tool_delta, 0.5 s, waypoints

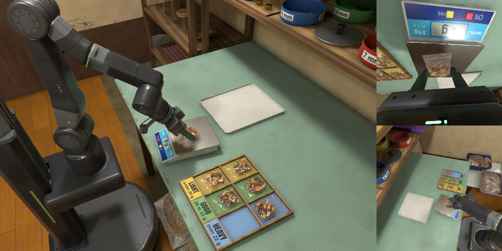R -41 704 724, 50 83 24, -43 0 90, 57. Base. Camera 781, -3 68 73, 100 5 0

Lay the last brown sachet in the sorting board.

R493391491500500500497 B499499500
